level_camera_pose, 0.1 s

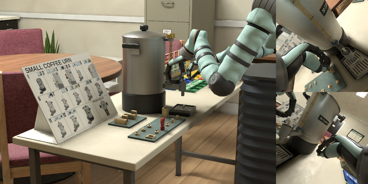R 244 416 1965, -52 84 -14, -84 -47 25, 0, tips 11 37 105, 21 40 102, 2 41 103. L 156 386 1782, 0 100 0, 92 0 -40, 29, tips 13 -17 105, 20 -59 105, 6 -60 105. Base. Camera 548, 0 24 97, 100 0 0
R561604741448584486416453525000t500500500i500500500m500500500 L539597695500600500592500460029t500500500i500500500m500500500 B500500500

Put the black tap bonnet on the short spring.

Rt500499500i500500499 L546590705500600499594500465015t501483496i499508498m500509497
